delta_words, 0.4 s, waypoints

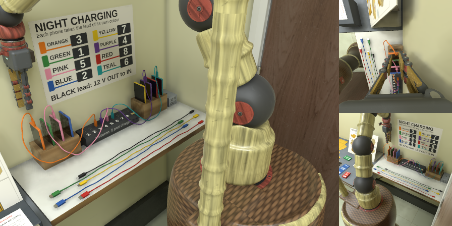R -455 441 815, -5 100 -1, -72 -3 69, 21. Base. Camera 695, 0 51 86, 100 0 0

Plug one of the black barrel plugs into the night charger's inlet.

R right 82 up 17 near 36 tipright 1 close 3 B500500500
